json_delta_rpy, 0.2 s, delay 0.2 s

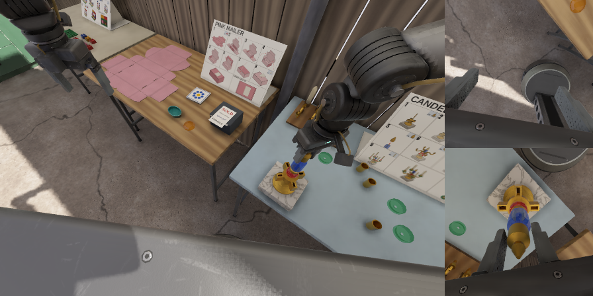R 406 -193 240, 0 1 -100, -42 91 0, 35. L 475 421 364, 0 0 -100, 0 -100 0, 110. Base. Camera 121 9 685, 54 7 -84, 12 -99 0

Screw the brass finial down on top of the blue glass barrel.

{"right": {"position": {"x": 0.7, "y": 0.0, "z": 1.8}, "rotation": {"roll": -0.3, "pitch": 0.0, "yaw": 24.0}}}
